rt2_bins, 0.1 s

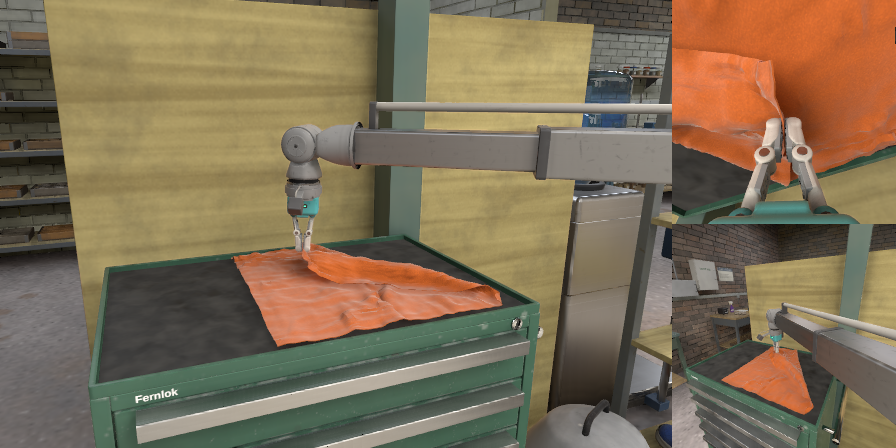R 865 639 1021, 3 1 -100, 59 81 3, 2. Camera 56 1113 1306, 80 -55 -25, -56 -83 0

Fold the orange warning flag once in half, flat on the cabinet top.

0 136 138 128 134 124 109 253
